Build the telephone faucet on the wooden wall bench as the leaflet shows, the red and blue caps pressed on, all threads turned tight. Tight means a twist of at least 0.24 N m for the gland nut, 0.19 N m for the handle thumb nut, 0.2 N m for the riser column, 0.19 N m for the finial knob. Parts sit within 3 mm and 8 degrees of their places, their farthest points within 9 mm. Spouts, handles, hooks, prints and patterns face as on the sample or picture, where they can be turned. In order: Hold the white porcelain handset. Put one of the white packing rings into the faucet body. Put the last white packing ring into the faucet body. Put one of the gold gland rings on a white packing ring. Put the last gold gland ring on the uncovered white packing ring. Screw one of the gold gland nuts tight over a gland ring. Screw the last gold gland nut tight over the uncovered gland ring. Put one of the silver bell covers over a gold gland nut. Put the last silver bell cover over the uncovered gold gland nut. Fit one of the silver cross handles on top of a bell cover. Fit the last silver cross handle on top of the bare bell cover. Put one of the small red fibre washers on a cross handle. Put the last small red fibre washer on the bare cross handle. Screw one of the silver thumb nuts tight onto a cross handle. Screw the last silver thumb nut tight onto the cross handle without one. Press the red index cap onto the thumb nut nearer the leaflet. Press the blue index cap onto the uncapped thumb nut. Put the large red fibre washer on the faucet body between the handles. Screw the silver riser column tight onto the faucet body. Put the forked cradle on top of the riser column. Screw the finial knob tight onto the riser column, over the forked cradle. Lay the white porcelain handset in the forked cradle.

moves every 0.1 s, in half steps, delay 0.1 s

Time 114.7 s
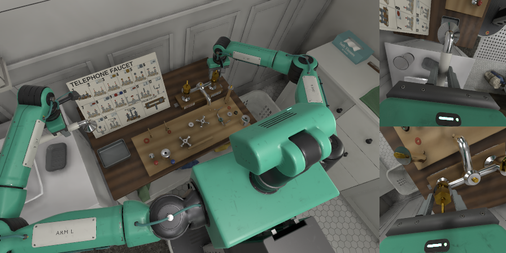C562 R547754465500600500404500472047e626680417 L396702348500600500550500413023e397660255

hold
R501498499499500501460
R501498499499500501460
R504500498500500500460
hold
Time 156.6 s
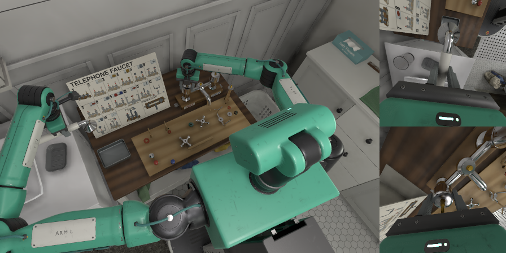C562 R508755443500600500599500488051e598687416 L396702348500600500550500413023e397660255

hold
hold
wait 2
R503480500
R503460500
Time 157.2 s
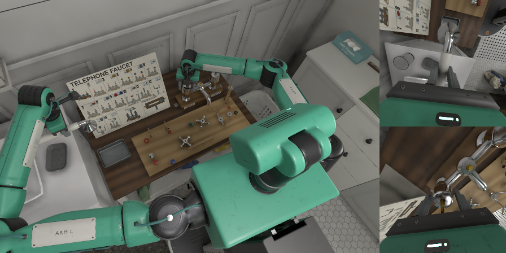C562 R508754443500600500599500488061e598686416 L396702348500600500550500413023e397660255

R503434500
R503418497
R504428490
R505456480
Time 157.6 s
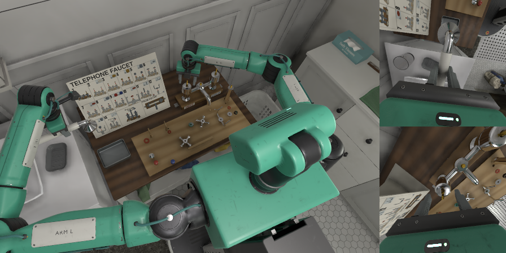C562 R508740443500600500599500488061e599680417 L396702348500600500550500413023e397660255

R504494455500496500500
R504524430500492500500
R504540414500490500500e504518498
R502544407500488500500
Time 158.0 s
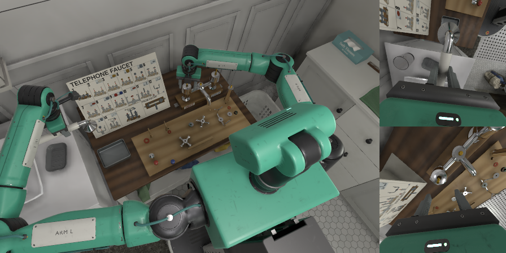C562 R508741431500600500600500492061e602680418 L396702348500600500550500413023e397660255

R503544402500488500500
R503544402497486500500
R503546402497486500500
R503546402500488500500
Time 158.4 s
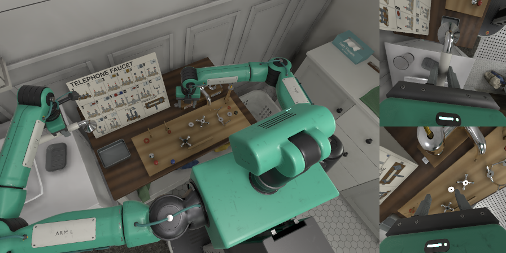C562 R508752410500600500600500502061e602685417 L396701348500600500550500413023e397660255

R503546402500488500500
R502546404500486500500
R503546405500488500500
R502542412499492501500
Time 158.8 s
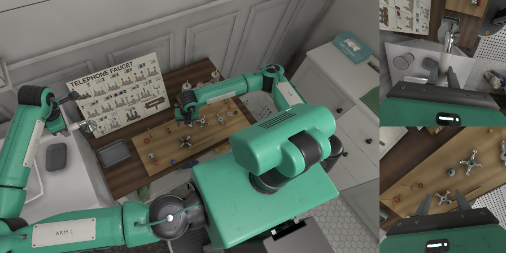C562 R508762388500600500599500512061e598693415 L396702348500600500550500413023e397660255

R503534438499496501500
R504528466
R504514487
R501504496
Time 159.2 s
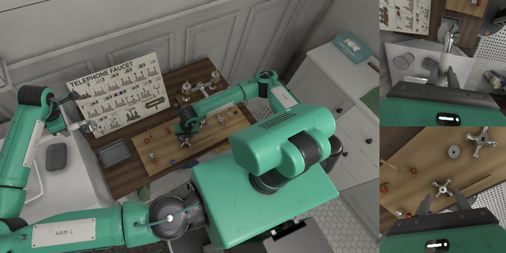C562 R509770376500600500599500515061e594700412 L396702348500600500550500413023e397660255

R501498499
hold
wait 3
R501498501
hold
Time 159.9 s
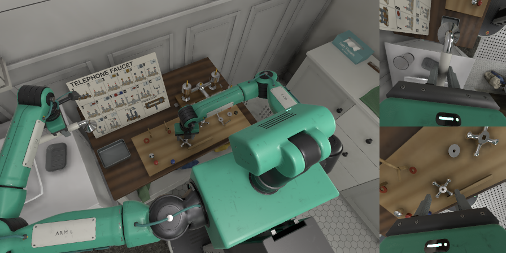C562 R508770376500600500599500515061e594700412 L396702348500600500550500413023e397660255

R501498499
hold
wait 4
R503504500500498500485
R503512500
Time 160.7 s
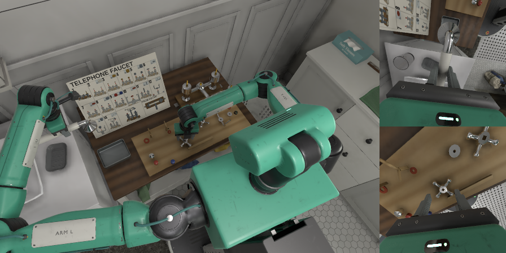C562 R508770377500600500599500515061e594700412 L396702348500600500550500413023e397660255

R504526498501496501500
R504536498501494501500
R504536498e494510495
R503530500
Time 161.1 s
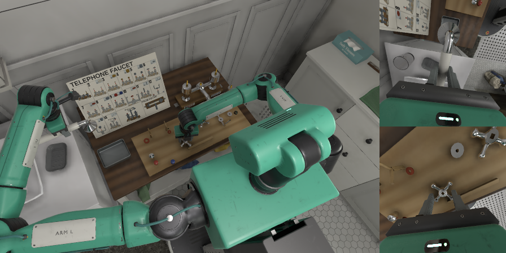C562 R509777377500600500598500518046e594702411 L396702348500600500550500413023e397660255

R503520500
R503512500
R501504499
hold
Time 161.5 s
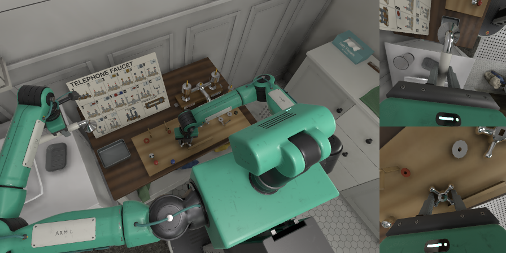C562 R509781377500600500598500518046e594704410 L396702348500600500550500413023e397660255

hold
hold
R503498500500500500460
R503498500500500500460
R503498500500500500461
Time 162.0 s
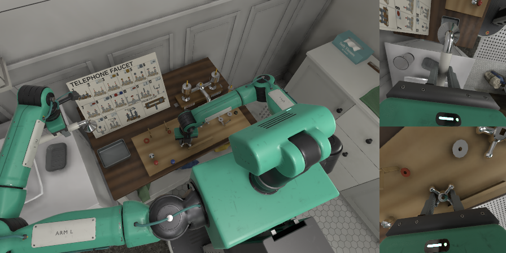C562 R508781377500600500598500518032e594704410 L396702348500600500550500413023e397660255

hold
R503492500
R503482503
R502466518500502500500
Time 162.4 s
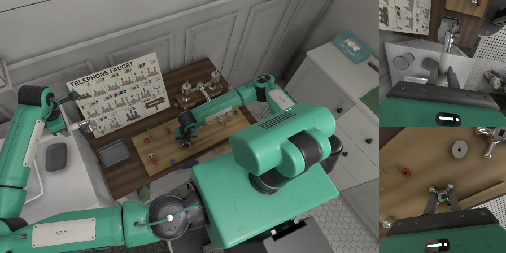C562 R509780377500600500598500518031e594704410 L396702348500600500550500413023e397660255

R502452542500506500500
R501442564500512500500
R502438578500516500500
R502436581500518500500
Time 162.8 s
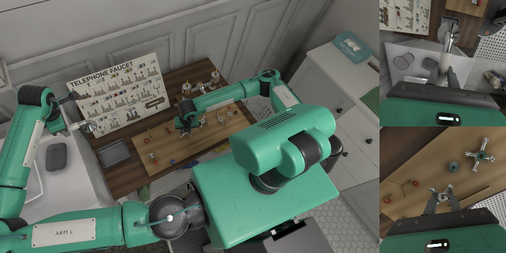C562 R508770388500600500599500512031e597698413 L396702348500600500550500413023e397660255

R502434581500518500500
R500434579500518500500
R500436582501518501500
R502436581501518501500
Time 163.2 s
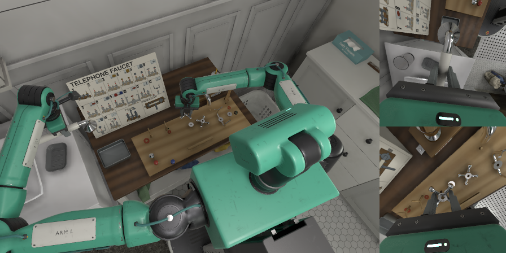C562 R508754409500600500600500496031e602688416 L396702348500600500550500413023e397660255

R502436581501518499500
R500434582501518499500
R502436581500518500500
R502438578501516501500
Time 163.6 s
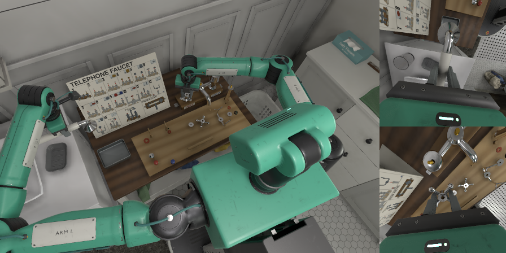C562 R508742425500600500599500484031e602682417 L396702348500600500550500413023e397660255

R500438576501514501500
R501448564500510500500
R503464544500506500500
R502480524
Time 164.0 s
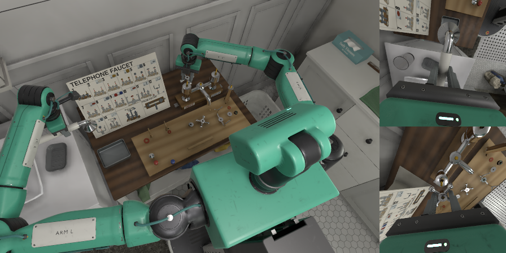C562 R507729441500600500597500474031e599674418 L396702348500600500550500413023e397660255

hold
R504496498
hold
hold
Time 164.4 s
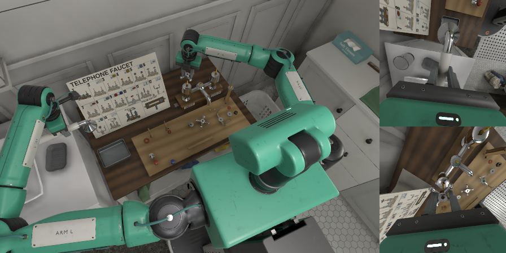C562 R507728442500600500597500474031e599674418 L396702348500600500550500413023e397660255

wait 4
R503498497
hold
hold
hold
R506504500
R507510501
R507520501
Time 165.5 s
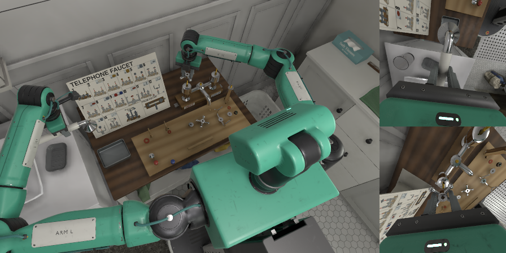C562 R508729442500600500597500474031e599674418 L396702348500600500550500413023e397660255

R507530501501502501500
R506536500
R503536500
R501536499
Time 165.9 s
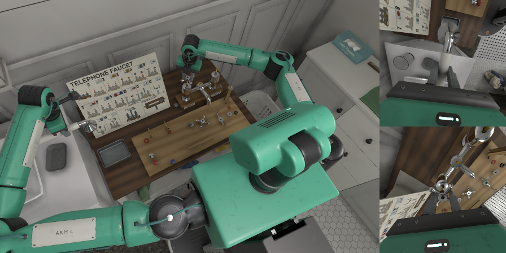C562 R508737443500600500596501473031e600679418 L396702348500600500550500413023e397660255

R504538498
R504536498
R501528499
R503518497
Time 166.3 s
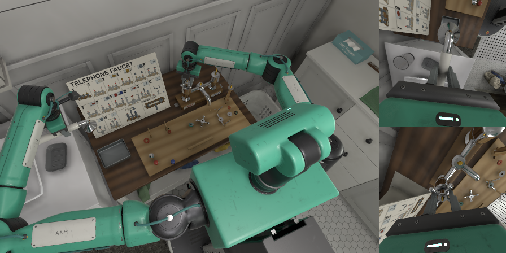C562 R508744443500600500596500473031e600682417 L396702348500600500550500413023e397660255

R504512498
hold
hold
hold
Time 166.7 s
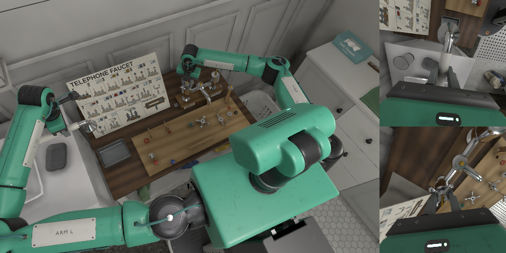C562 R508748443500600500596501473031e599683417 L396702348500600500550500413023e397660255

R503500497500500500513
hold
hold
hold
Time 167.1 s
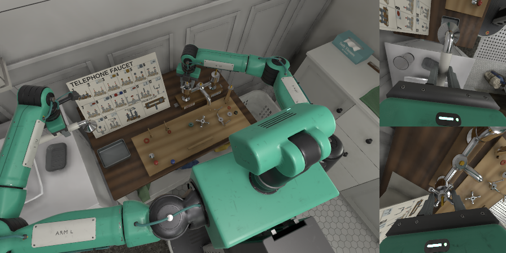C562 R508748443500600500596500473044e599684417 L396702348500600500550500413023e397660255

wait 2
R503480500
R503460500
R504438496
R509428490e502460507
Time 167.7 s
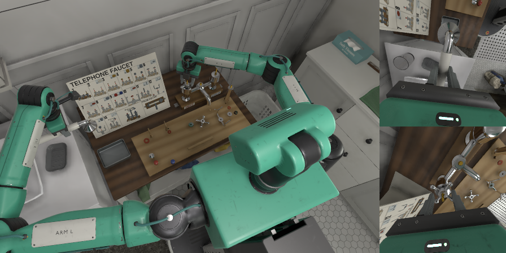C562 R508742443500600500596500473044e599682417 L396702348500600500550500413023e397660255

R520450475500492500500
R531488458500482500500
R542528443500466500500
R547552434500452500500
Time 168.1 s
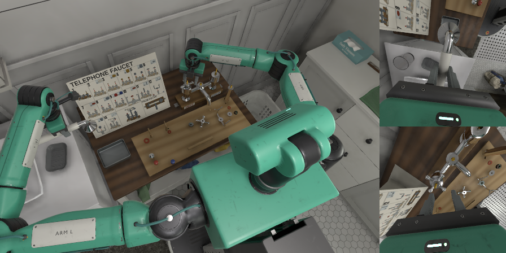C562 R513735436500600501599501483044e605676419 L396702348500600500550500413023e397660255

R551564427500446500500
R551564427500446500500
R551566424499444499500
R550566429499446499500
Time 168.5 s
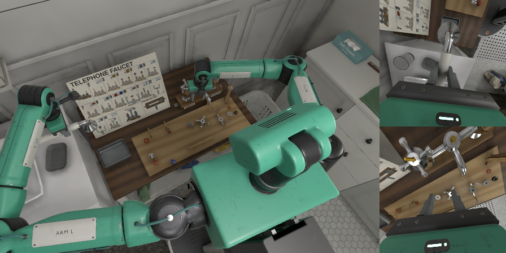C562 R523750420500600501597500524044e616682418 L396701348500600500550500413023e397660255

R543572439500454500500
R536576449500464500500
R523562469499482501500
R509544487499494501500
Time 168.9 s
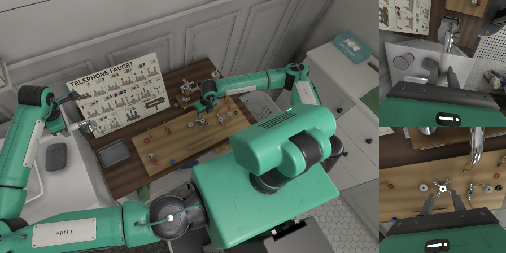C562 R532766408500600501584500554044e623690415 L396701348500600500550500413023e397660255

R503520497
hold
hold
R504498498
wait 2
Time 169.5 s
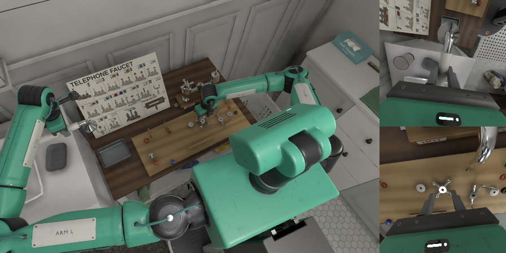C562 R532770407500600500584500554044e624693415 L396702348500600500550500413023e397660255

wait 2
R501506499
R501514499
R500524500500498500500e487506499
R500534500500496500500
